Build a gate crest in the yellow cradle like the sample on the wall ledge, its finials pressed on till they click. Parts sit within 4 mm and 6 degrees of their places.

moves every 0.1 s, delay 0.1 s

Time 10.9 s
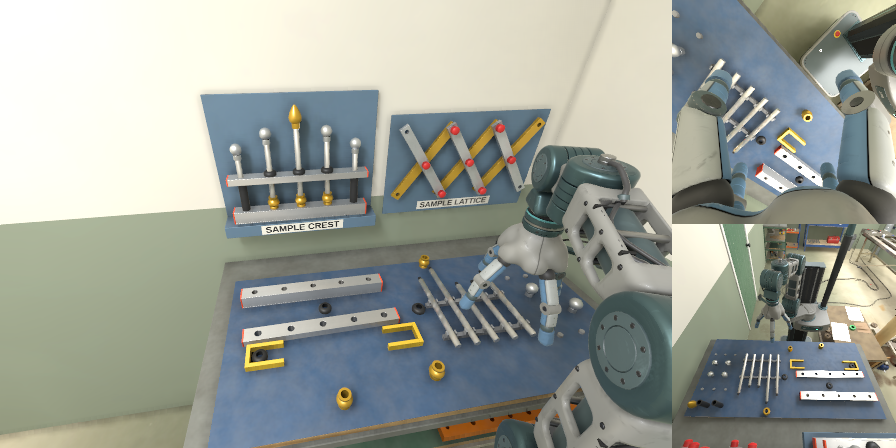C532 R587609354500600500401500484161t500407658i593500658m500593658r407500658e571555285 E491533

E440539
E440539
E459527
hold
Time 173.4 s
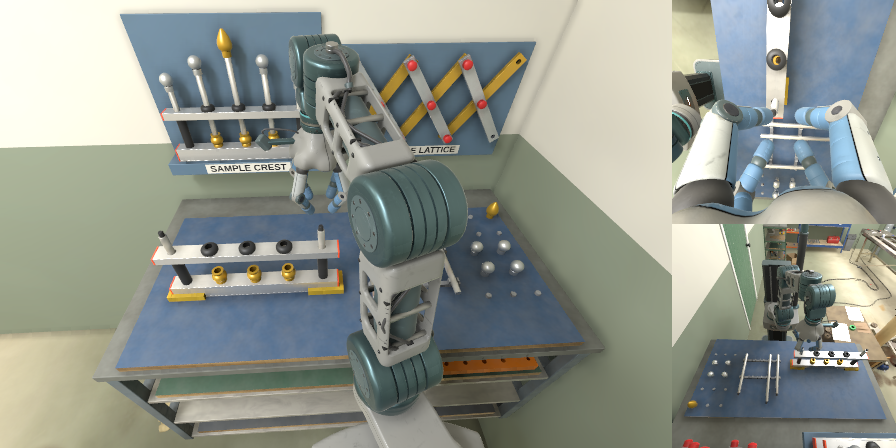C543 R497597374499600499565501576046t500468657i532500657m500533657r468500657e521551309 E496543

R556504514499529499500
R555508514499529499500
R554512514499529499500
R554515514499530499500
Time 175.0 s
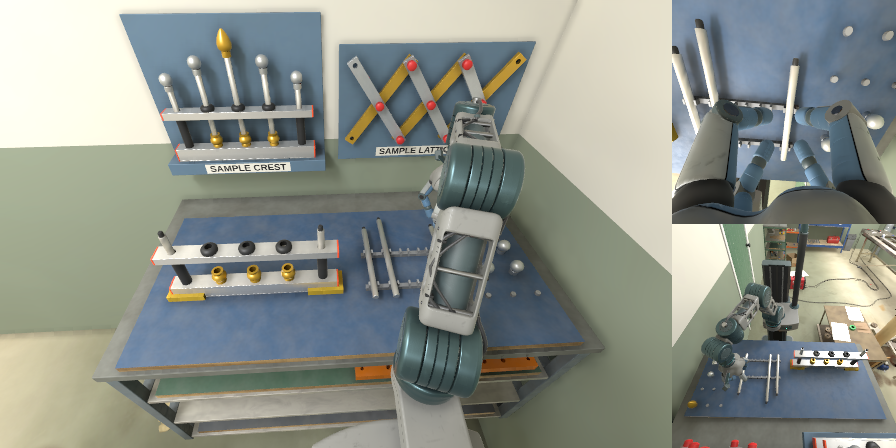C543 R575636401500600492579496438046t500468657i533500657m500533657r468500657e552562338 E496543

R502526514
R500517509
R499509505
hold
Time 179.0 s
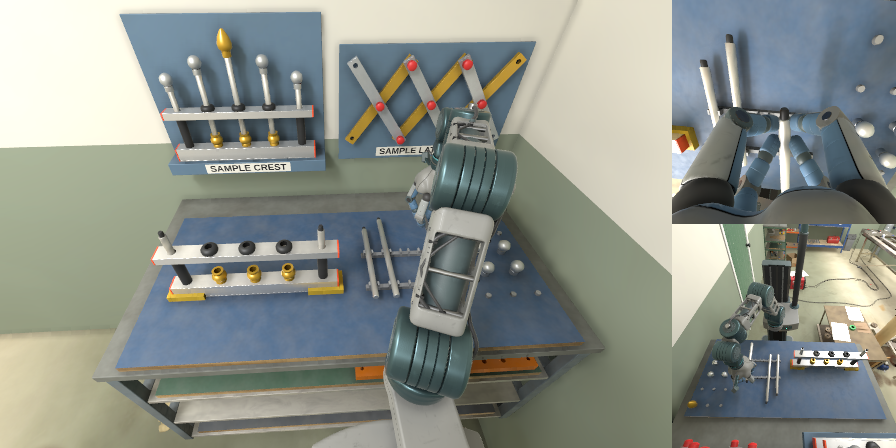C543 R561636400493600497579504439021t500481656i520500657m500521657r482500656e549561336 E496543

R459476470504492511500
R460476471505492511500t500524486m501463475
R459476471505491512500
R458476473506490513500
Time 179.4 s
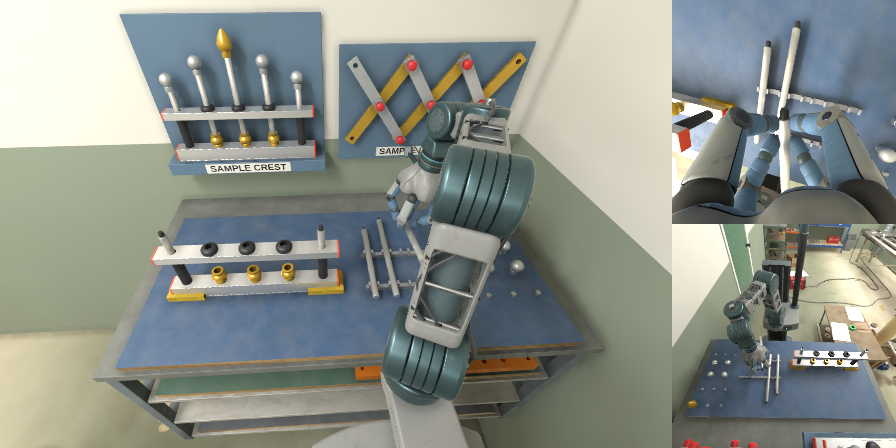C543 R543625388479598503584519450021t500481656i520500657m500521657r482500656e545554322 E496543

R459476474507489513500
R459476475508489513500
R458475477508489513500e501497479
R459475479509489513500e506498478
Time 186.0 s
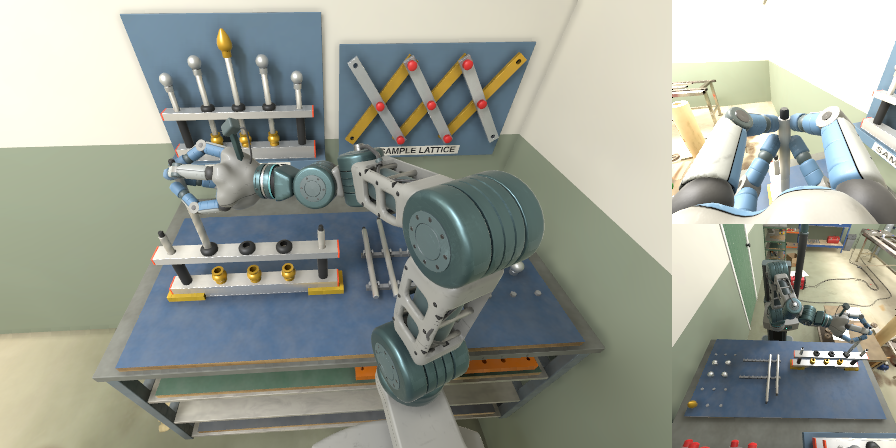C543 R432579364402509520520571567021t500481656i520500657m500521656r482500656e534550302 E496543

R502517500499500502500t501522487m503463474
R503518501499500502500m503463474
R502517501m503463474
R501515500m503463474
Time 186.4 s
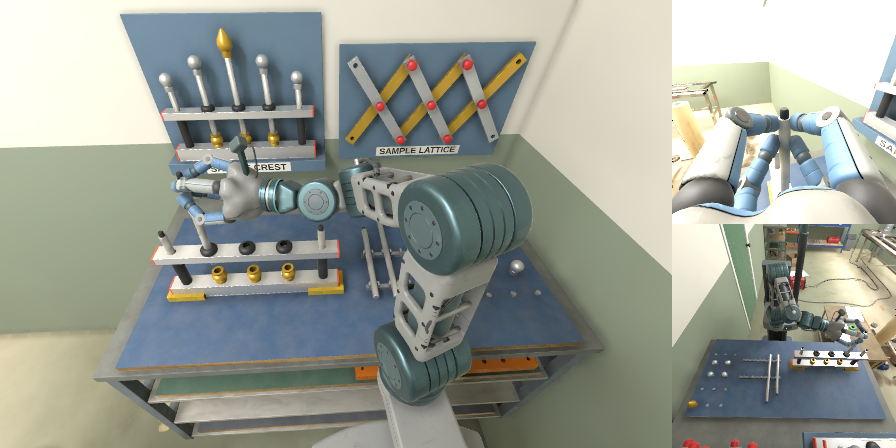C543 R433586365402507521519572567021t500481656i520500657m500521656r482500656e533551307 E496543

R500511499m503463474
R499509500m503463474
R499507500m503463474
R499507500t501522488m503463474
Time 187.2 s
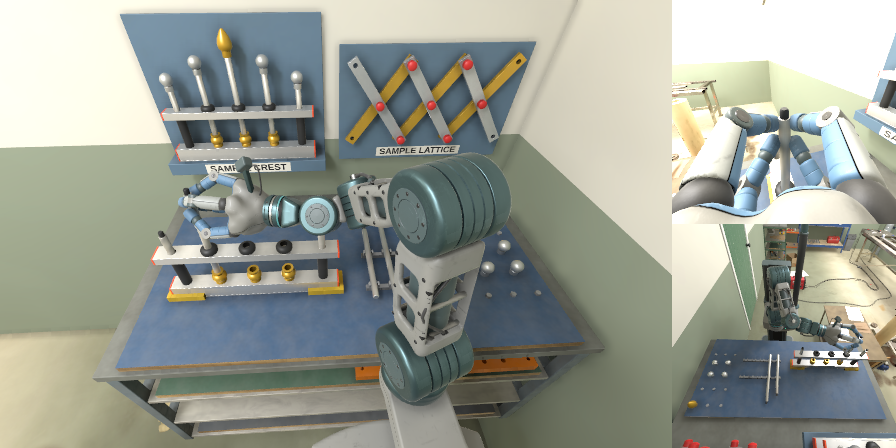C543 R433594365402507521519572566021t500481656i520500657m500521656r482500656e532551312 E496543

Rt501522487m503463474
Rt501522487i461500470m503463474
R500501500t501522487m503463474
R499506499501500499500t501522488i461500471m503463475
R499511499501500498500t501522488m503463474
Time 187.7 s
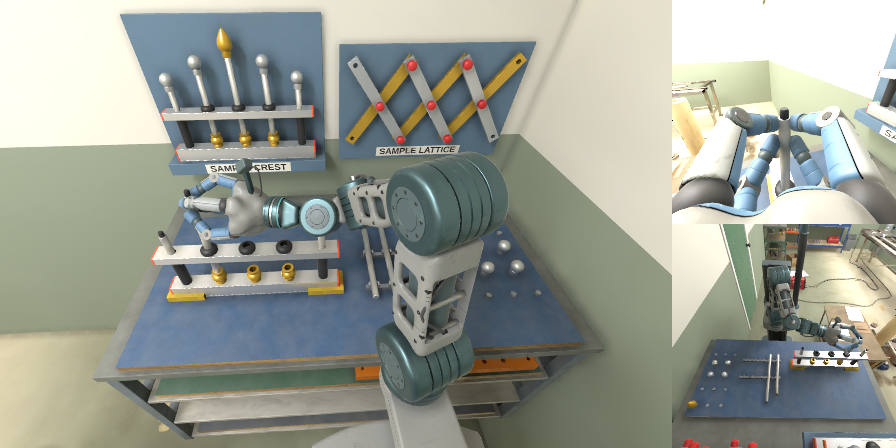C543 R433595365402507520519572567021t500481656i520500656m500521656r482500656e531552313 E496543

R499512500t501522488m504463474
R500511500t501522488m504463475
R500509500t501522488m504463475
R500507500t501522488m504463475
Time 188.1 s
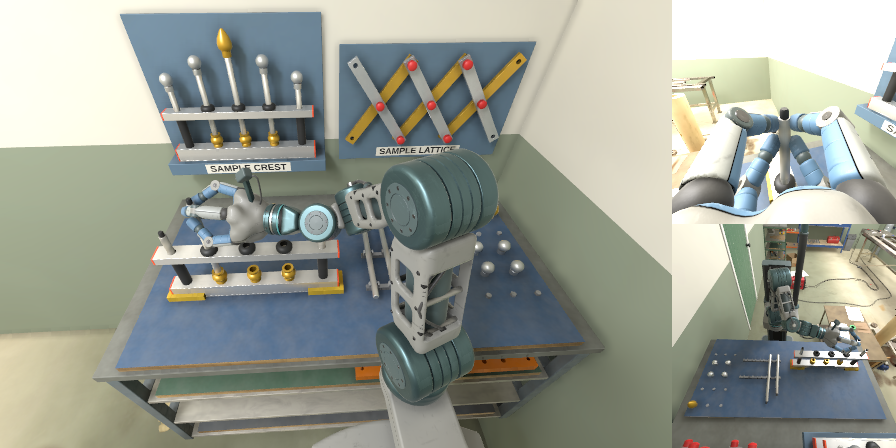C543 R432600364402508521520571567021t500481656i520500656m500521656r482500656e530552316 E496543

R500505500t501522488m504463475
R500505500t501522488m504463475
R500506500t501522488m504463475
R500506500t501522488m504463475
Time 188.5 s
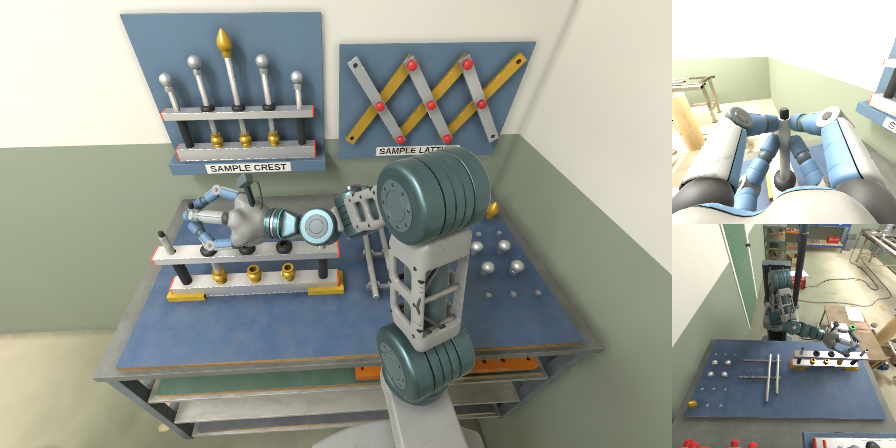C543 R432602365402508521520571567021t500481656i520500656m500521656r482500656e529553318 E496543

Rt501522488m504463475
Rt501522488m504463475
Rt501522488i461499471m504463475
R501500500t501522488i461499471m504463475r535499475
Rt501522488i461499471m504463475
R500501500t501522488i461499471m504463475
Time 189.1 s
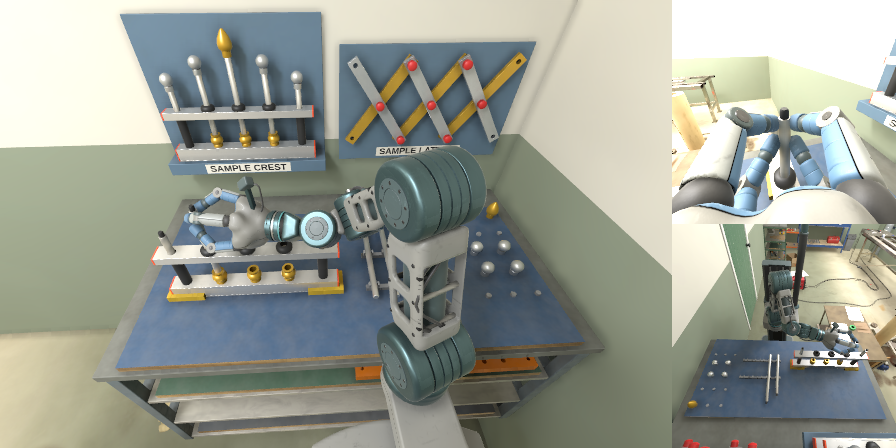C543 R432604364402508521520571567021t500481656i520500656m500521656r482500656e529553319 E496543

R500506500t501522488i461499471m504463475r535499475
R500511500t501522488i461499471m504463475r535499475
R501513500t501522488i461499471m504463475r535499475
R500512499t501522488i461499471m504463475r535499475
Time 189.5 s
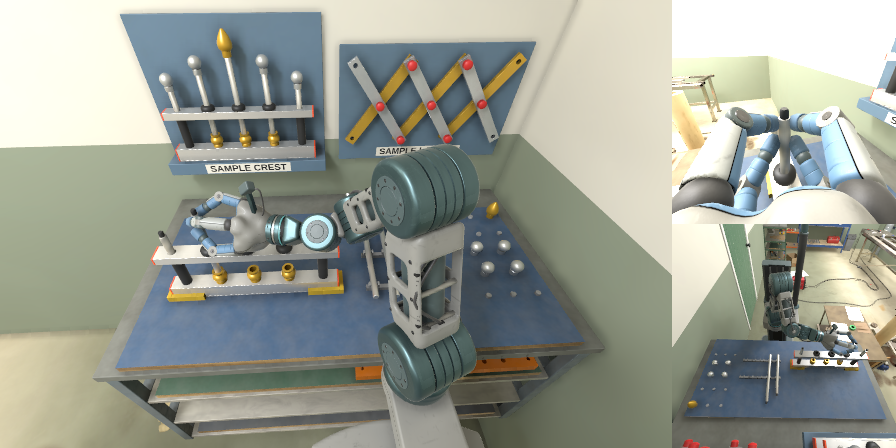C543 R432607365402508521520571567021t500481656i520500656m500521656r482500656e528554322 E496543

R500510499t501522488i461499471m504463475r535499475
R500507500t501522488i461499471m504463475r535499475
R500503500t501522488i461499471m504463475r535499475
Rt501522488i461499471m504463475r535499475
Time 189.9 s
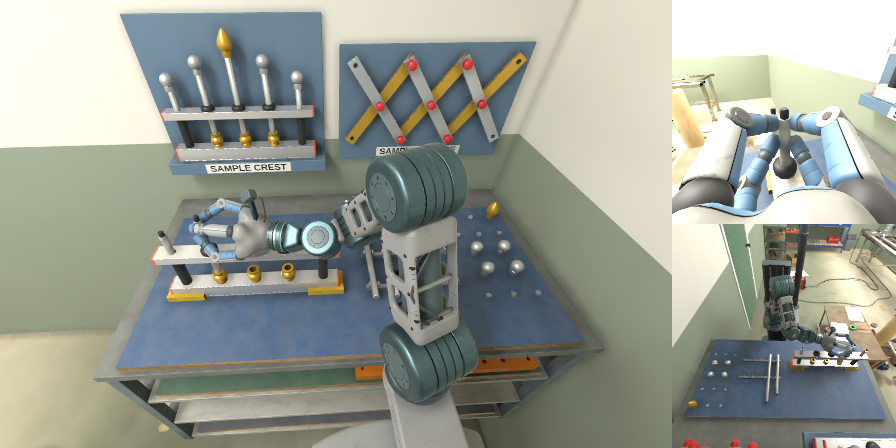C543 R432611364402508521520571567021t500481656i520500656m500521656r482500656e527556326 E496543

Rt501522488i461499471m504463475r535499475
Rt501522488i461499471m504463475r535499475
Rt501517491i469499479m503471482r528499482
R500501500t500506497i489500494m501490495r510500495
Rt500499500i501500500m500501500r499500500
Rt500497500i503500500m500503500r497500500
Rt500495500i504500500m500505500r495500500
R500499500t500492500i507500500m500508500r491500500
R502498500t500491500i508500500m500508500r490500500
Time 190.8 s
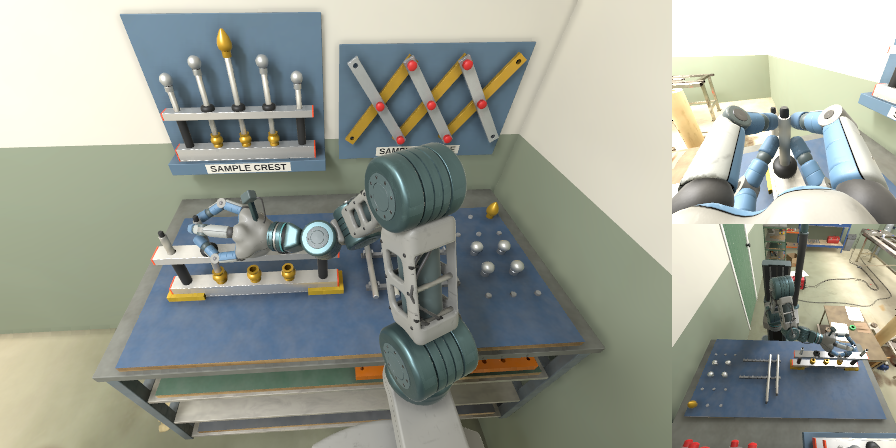C543 R432611364402508521520571567028t500477657i524500657m500525657r478500657e527556326 E496543

R507498498t500494500i505500500m500504500r493500500
R514498497t500498500i501500500m500500501r498500500
R521497496
R527496493e526497492
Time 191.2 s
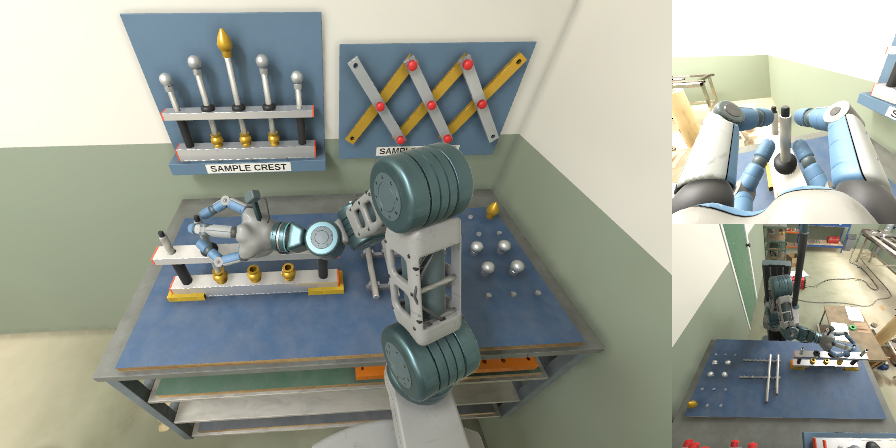C543 R435610364403508521520571567042t500469657i530500657m500531657r470500657e529555325 E496543

R532494487t500501501e535495486
R537493480e540494479
R541494473e542494474
R544496469e546496470
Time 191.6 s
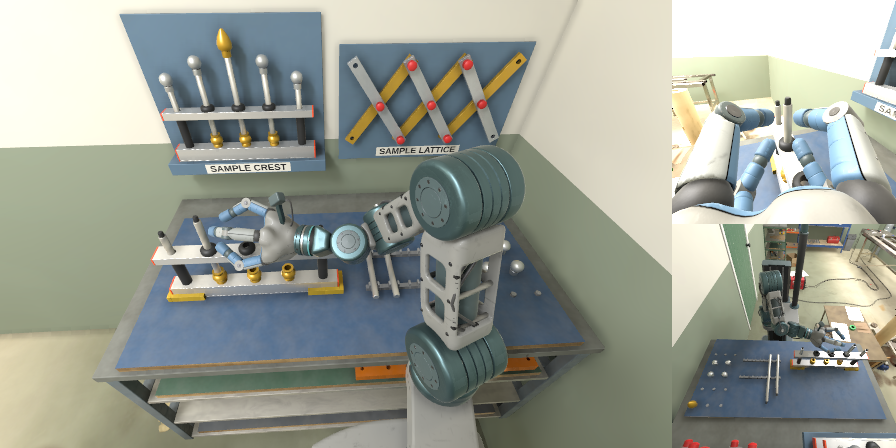C543 R448608358403508521520571567040t500470658i529500657m500530658r470500657e542553319 E496543

R547498468e549498469
R548499470500499499500e547499469
R550501474498499497500e544499465
R551503479494499495500e541498460
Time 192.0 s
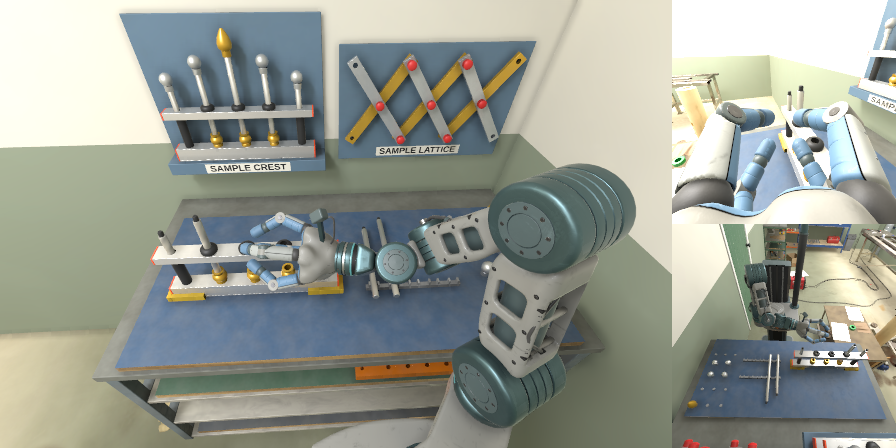C543 R467607346403509521521571567040t500471658i529500657m500529658r471500657e562552306 E496543

R553504485489500491500e538497451
R555505492485501487500e531497448
R555506501481503484500e521498455
R554507510478505482500e512499468
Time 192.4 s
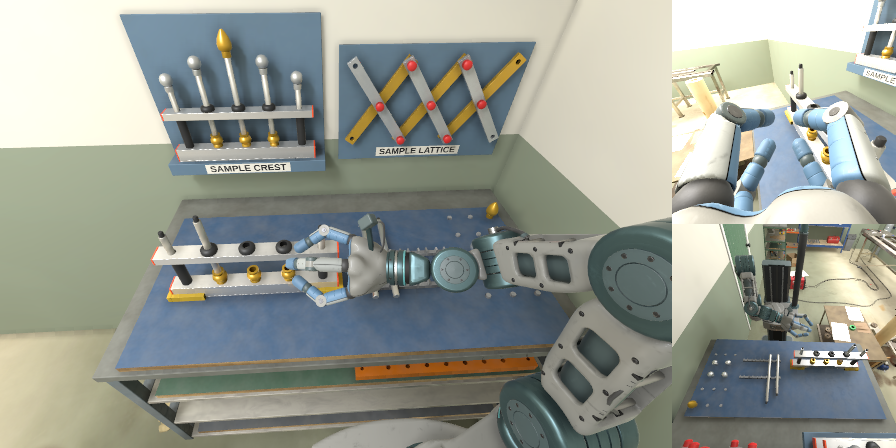C543 R490609339405523520530577557040t500471658i529500657m500529658r471500657e577551287 E496543

R551508519476507480500
R548508526476508479500
R544508533477510478500
R539509537478512478500
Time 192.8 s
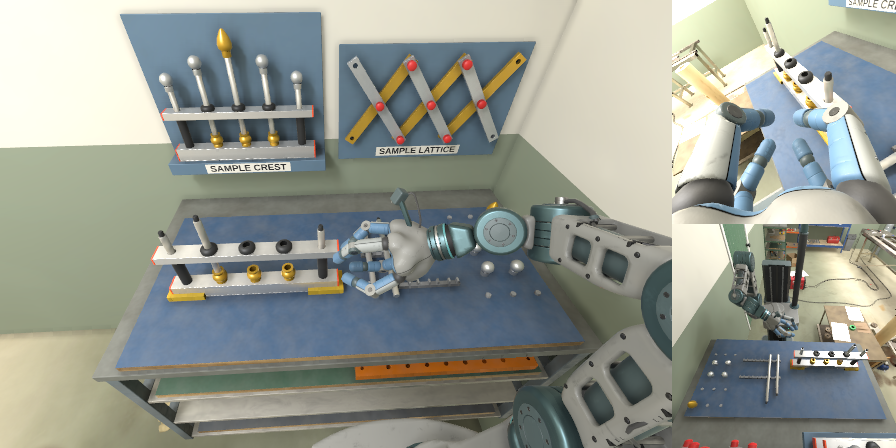C543 R512613345417553516555579527040t500471658i529500657m500529658r471500657e581551279 E496543

R533509541479514478500
R528510546480515478500
R524512549481516477500
R521515551482517477500
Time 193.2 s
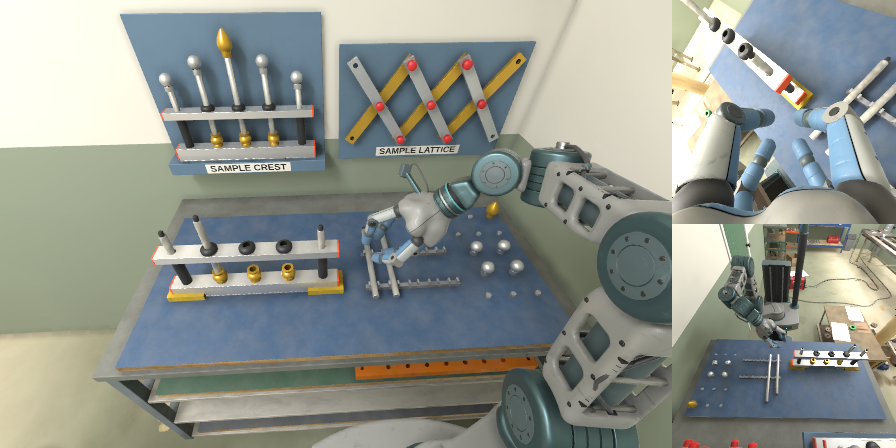C543 R527617361439579509579561492040t500471658i529500657m500529658r471500657e579552293 E496543

R516517553485518478500
R512520554488518478500
R509524553490518479500
R506527551492517481500e466513546
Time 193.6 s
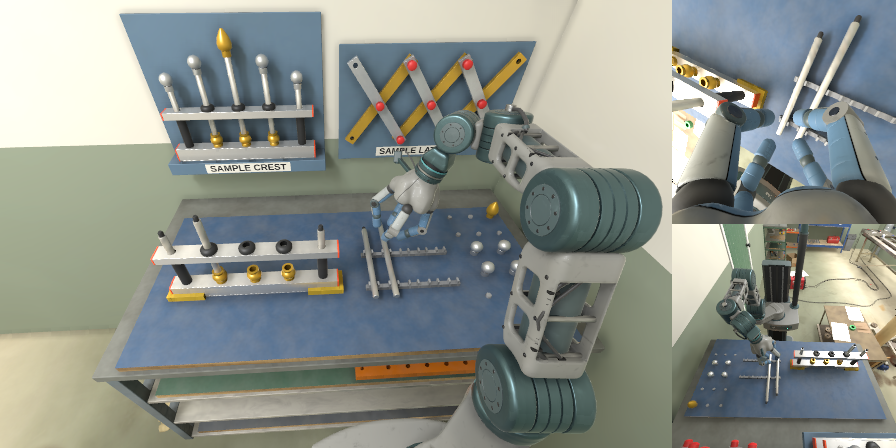C543 R536626384471596499587525457040t500471658i529500657m500529658r471500657e568558323 E496543

R503531547494515483500e465514540
R499534541496513484500
R499533533498510487500
R498529525500508490500
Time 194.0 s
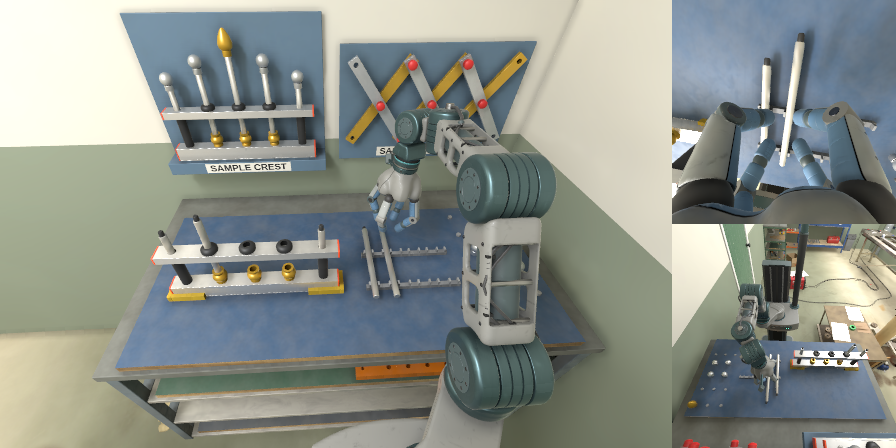C543 R538638400491599493580504440040t500471658i529500657m500529658r471500657e559563336 E496543

R498523517500505493500
R498516510
R499509505501501498500
hold
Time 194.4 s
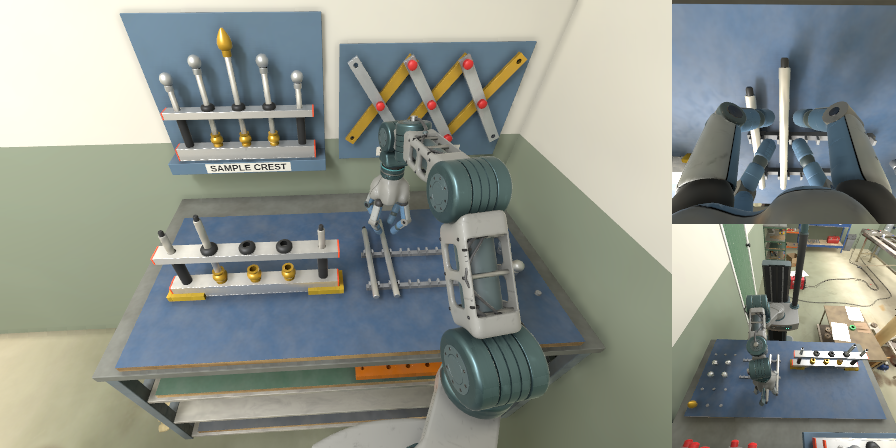C543 R538648408500600492575495434040t500471658i529500657m500529658r471500657e553570344 E496543

hold
hold
R500505503
R499511506
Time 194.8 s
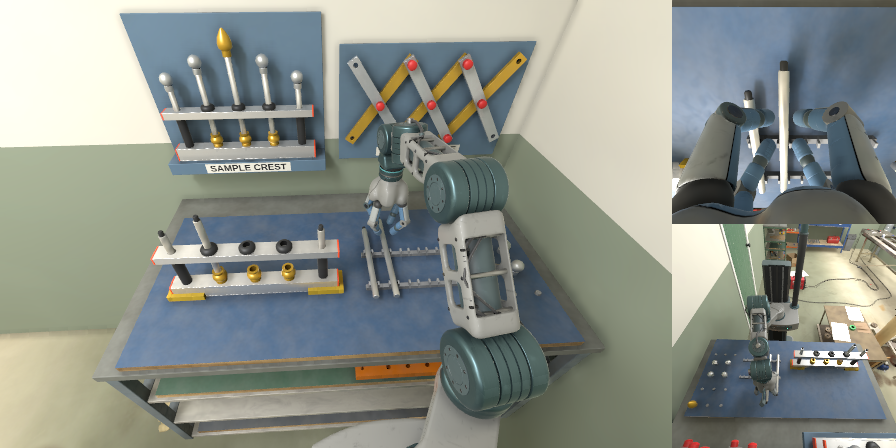C543 R538649408501600493575495434040t500471658i529500657m500529658r471500657e552570344 E496543

R498517510
R499520511
R499518510
R499513507
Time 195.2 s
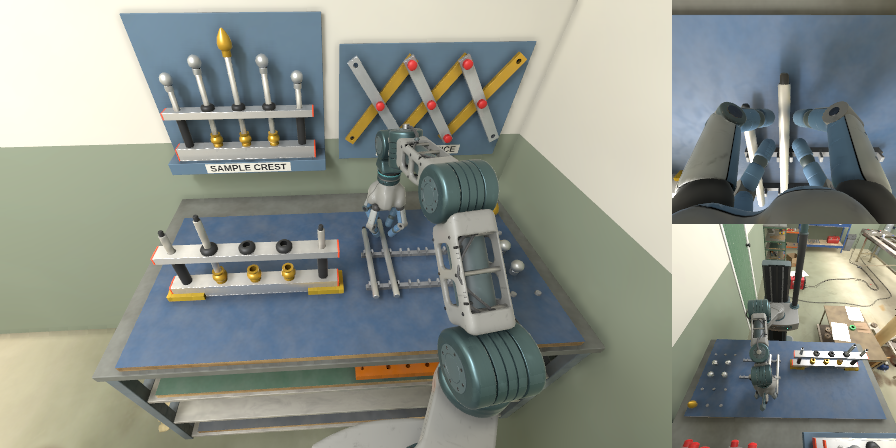C543 R537656412501600493575495434040t500471658i529500657m500529658r471500657e550575349 E496543

R500506503
R500502501
hold
hold
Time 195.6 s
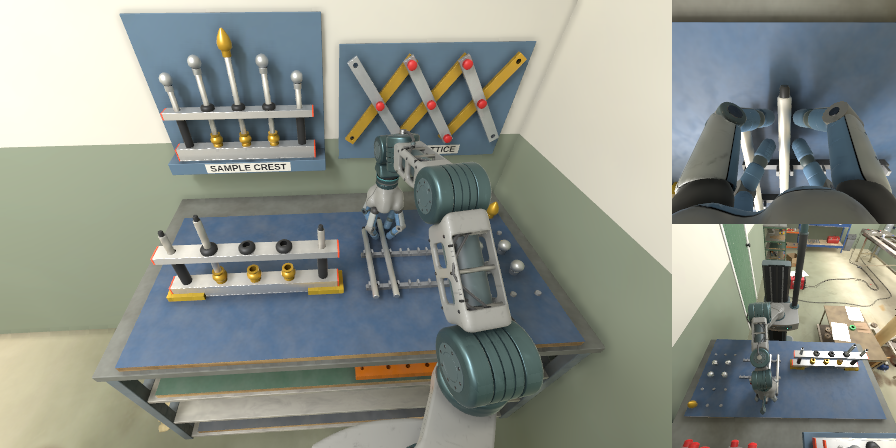C543 R537659414501600493575495434040t500471658i529500657m500529658r471500657e550576350 E496543

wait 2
Rt500506500i496500501m500494500r504500501
hold
Ri496500500m500494499
Rt500506500i494500500m500494500r505500500
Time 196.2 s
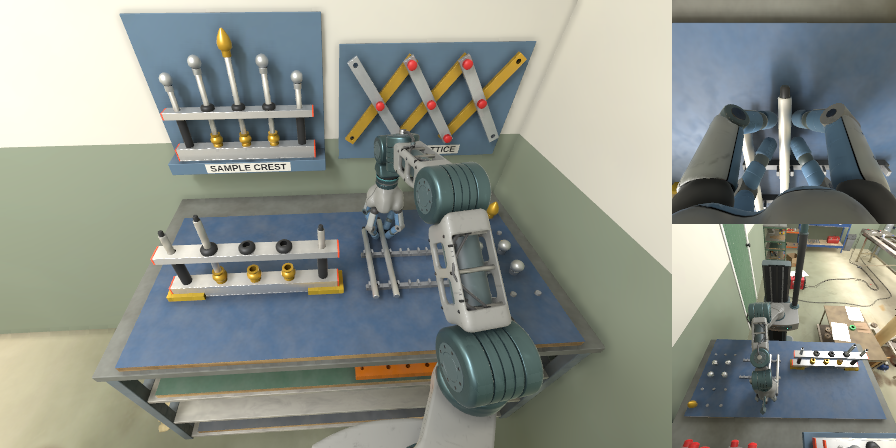C543 R537659414501600493575495434031t500476658i526500658m500525658r473500658e550576350 E496543

Rt500506500i494500500m500494500r506500500
Rt500501500m500499500r506500500
Ri500500499r506500500
Rt500508496i490500495m500489495r508500496
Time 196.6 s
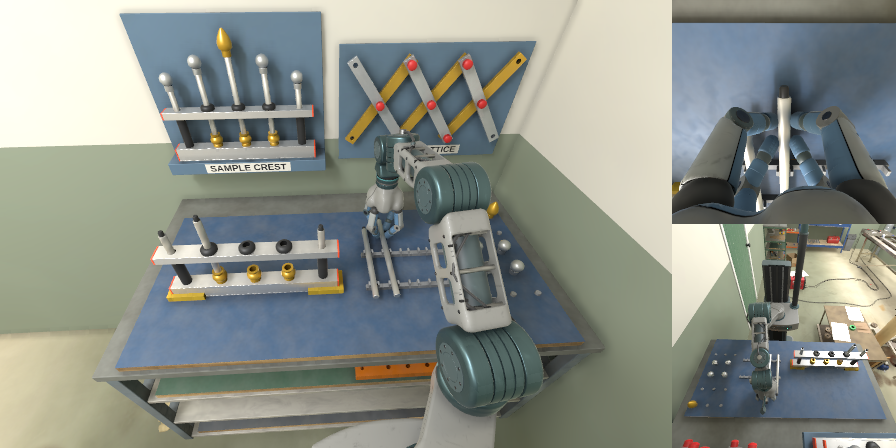C543 R537659414501600493575495434027t500478659i523500659m500523659r478500658e550576350 E496543

Rt500519491i475500487m500473486r523500487
Rt500527485i462500476m500461475r535500476
R500496500t500528483i461500473m500459471r537500473
R500490500
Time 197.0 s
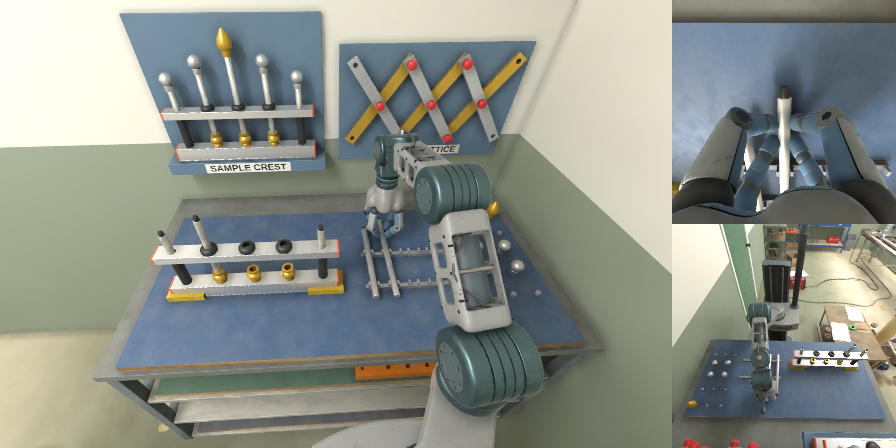C543 R537658414501600493575495434021t500481657i520500657m500521658r481500657e550576350 E496543

R500483500m500460472
R500479499t500526484
R500477499
R500479499500500500500
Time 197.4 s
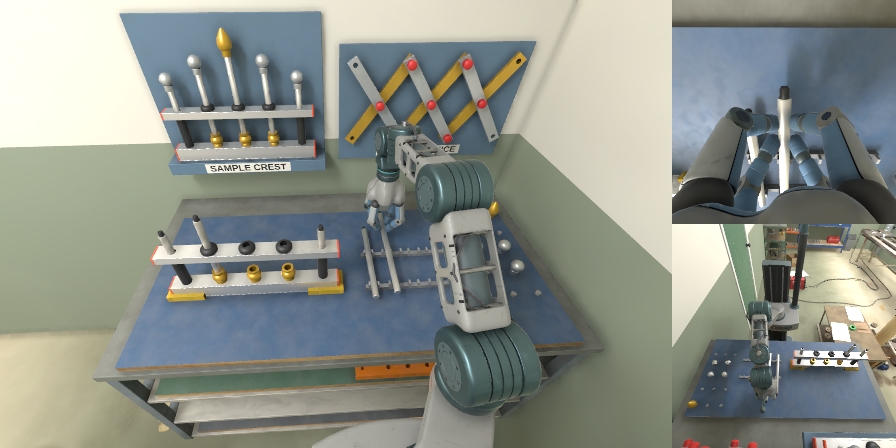C543 R537651414501600493575495434020t500481657i520500657m500520658r481500657e550574348 E496543

R499479495501500500500e504494492
R498478488502499500500e505488485
R496475478503497500500
R492471471504495499500
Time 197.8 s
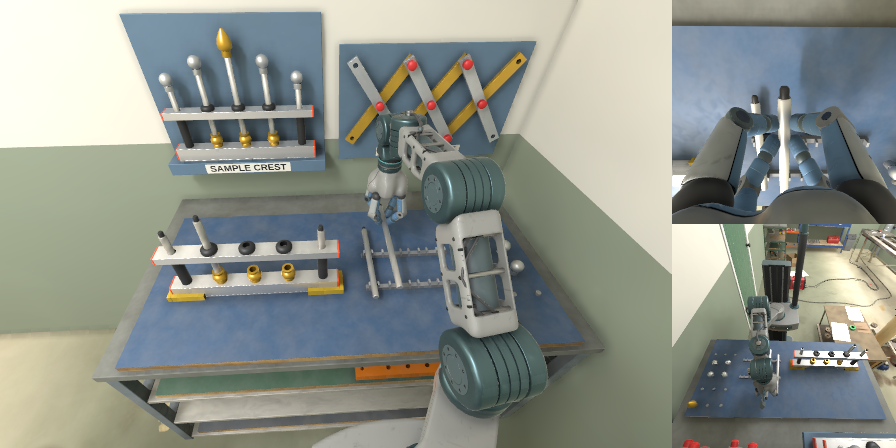C543 R536642410501600496575497434020t500481657i520500657m500520658r481500657e551570344 E496543

R489466466505494499500
R487463462506493500500
R485462461507491501500
R483462462508489502500
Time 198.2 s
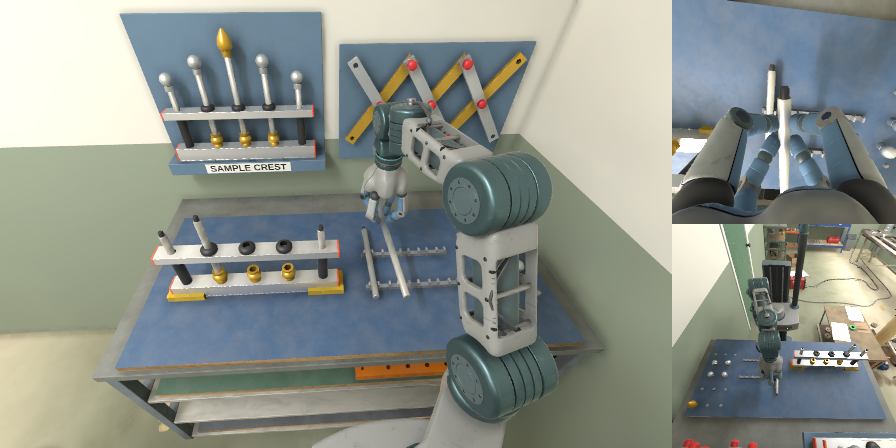C543 R531628396501600506581503442020t500481657i520500657m500520658r481500657e553559327 E496543

R480462464509487503500
R478462466509487504500
R477463469509486505500
R476466473509486506500
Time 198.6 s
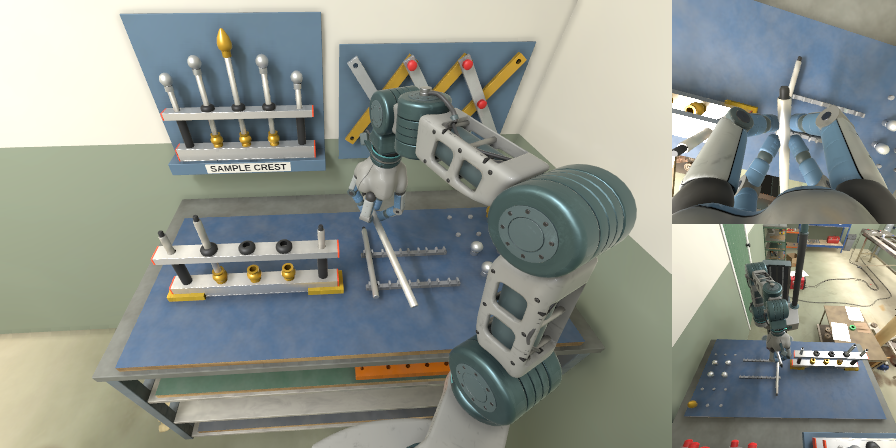C543 R523612382494598520590514459020t500481657i520500657m500520658r481500657e559552307 E496543

R476468477509486508500
R476469480510486509500
R476470482510486509500t500526485m501460471
R475472484509487509500
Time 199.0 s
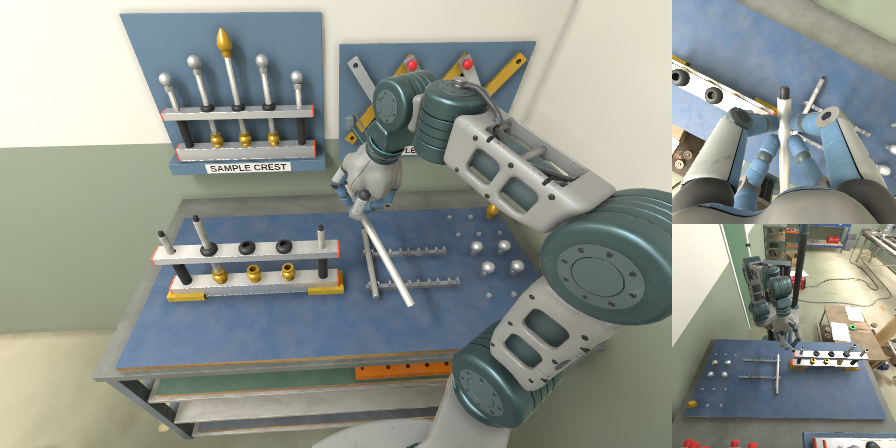C543 R512599372478592532594529481020t500481657i520500657m500520658r481500657e566550294 E496543

R475474487509488510500
R476475489509488511500
R476476490510488512500m501460471
R475477492510489512500m501460471
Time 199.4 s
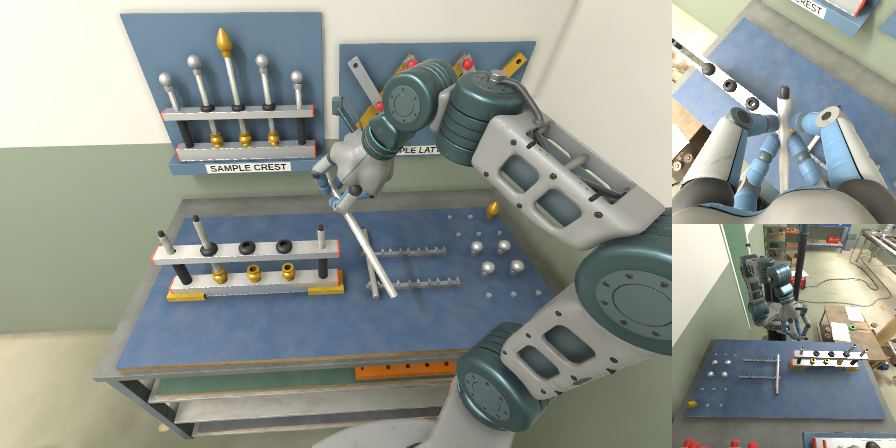C543 R500586367456581540589545506020t500481657i520500657m500520657r481500657e572551287 E496543

R475478494510490512500m501460471
R474478495510490513500m501460471
R474478496511491513500m501460471
R474479497511491513500t500525485m502460471
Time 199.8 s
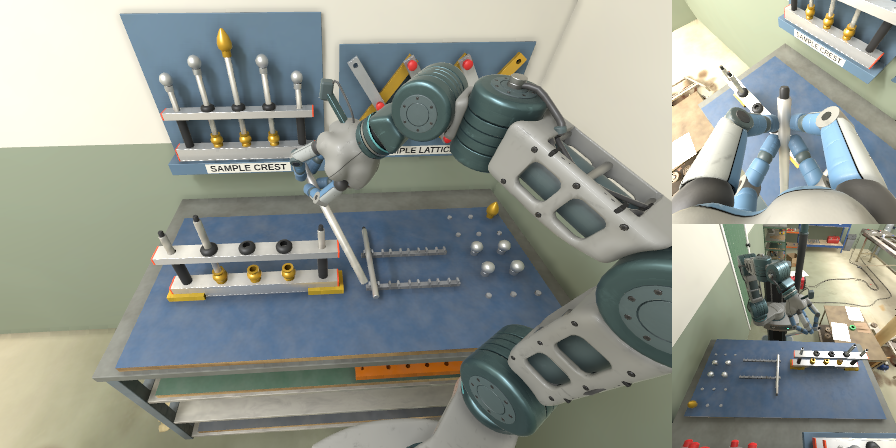C543 R490578365439567543579557523020t500481657i520500657m500520657r481500657e574551284 E496543

R473480498511492514500m502460471
R473480499510493514500m502460471
R471480500510494514500m502460471
R469480501510494515500m502460471
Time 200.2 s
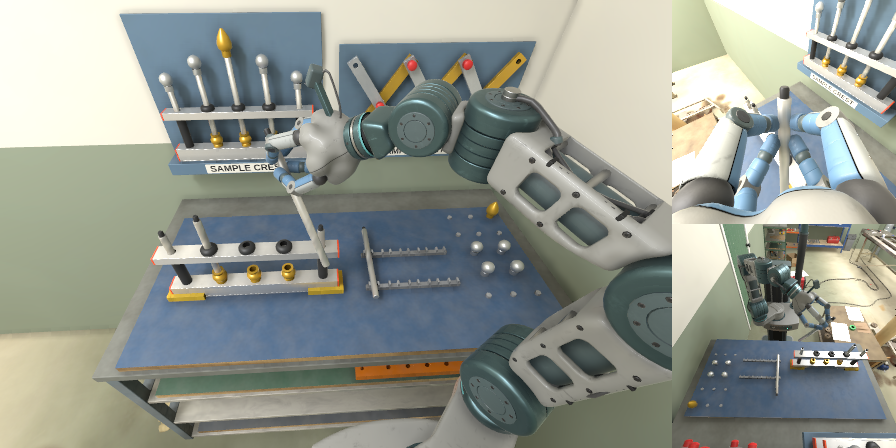C543 R478568364423546544563566541020t500481657i520500657m500520657r481500657e575552283 E496543

R468481501510494515500m502460471
R467481502510496515500m502460471
R467485502509497513500m502460471
R469489502508497511500m502460471
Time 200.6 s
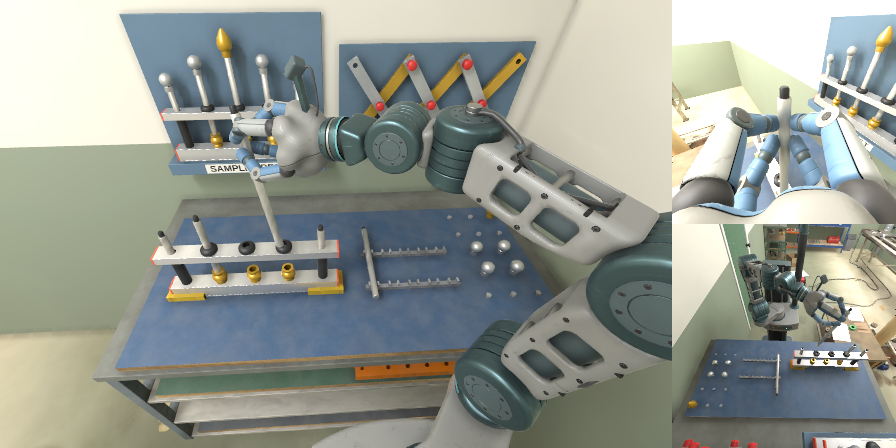C543 R464560364413522543545570555020t500481657i520500657m500520657r481500657e572551286 E496543

R475495502506498509500m502460471
R483502502504499507500m502460471
R490508501502500505500m502460471
R496512500i462501473m502460471r536501474
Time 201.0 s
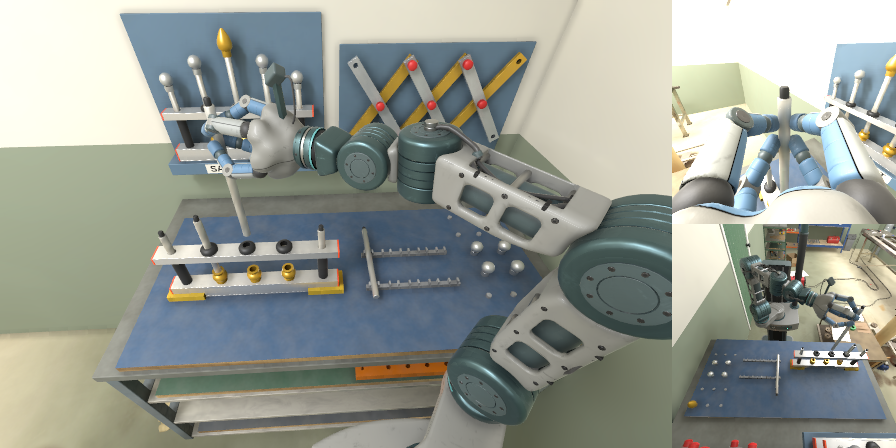C543 R455558365410509542536571561020t500481657i520500657m500520657r481500657e568551291 E496543

R499510499501500501500i462501473m502460471r536501474
R501505500i462501473m502460471r536501474
Ri462501473m502460471r536501474
Ri462501473m502460471r536501474
